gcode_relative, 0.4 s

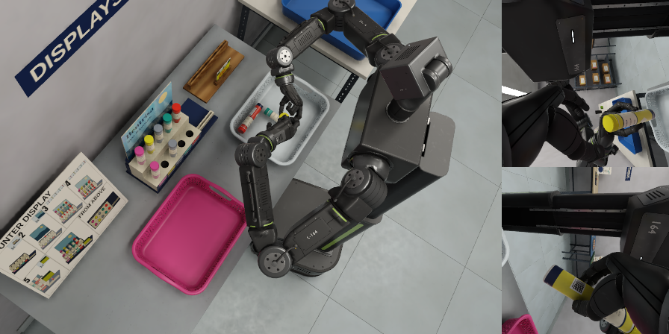R 313 -44 326, 4 75 -66, -99 13 8, 23, tips 12 23 104, 19 58 105, 5 58 105, -8 36 47, -18 35 43. L 331 46 446, 21 -78 -59, 88 42 -24, 54, tips 12 -6 104, 20 -72 105, 5 -72 105, -8 -34 55, -18 -33 50. Base. Camera 390 704 1641, -1 -38 -93, -94 -31 14

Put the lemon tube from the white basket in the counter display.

T1 G91 G1 X0.5 Y9.7 Z10.7 A0.7 B-1.4 C2.3 S8.0
T2 G91 G1 X-4.5 Y-9.9 Z-8.7 A-0.4 B-0.5 C-1.6 S54.1
